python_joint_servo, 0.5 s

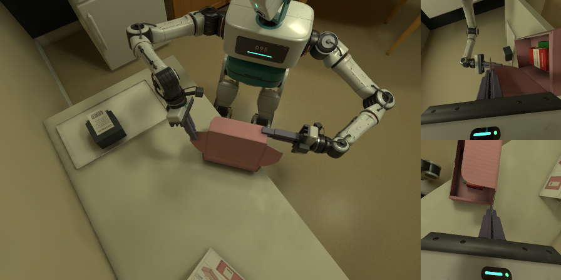R joints 105 46 -83 90 105 -82 -47, 542 -161 952, 24 36 -90, 96 2 26, 2. L joints 65 60 -63 98 -16 53 1, 473 87 995, 4 -100 0, 12 0 -99, 2. Torso joints 208. Base. Camera 885 -13 1808, -37 -9 -92, -27 96 1
right.servo_j([1.831, 0.798, -1.454, 1.579, 1.836, -1.430, -0.816])
right.gripper.move(0.002)
left.servo_j([1.132, 1.045, -1.106, 1.719, -0.283, 0.928, 0.014])
left.gripper.move(0.002)
torso.move(0.208)
base.move(0.000, 0.000, 0.000)

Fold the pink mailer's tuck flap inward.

right.servo_j([1.831, 0.796, -1.454, 1.579, 1.835, -1.432, -0.813])
right.gripper.move(0.000)
left.servo_j([1.131, 1.040, -1.105, 1.711, -0.282, 0.940, 0.009])
left.gripper.move(0.028)
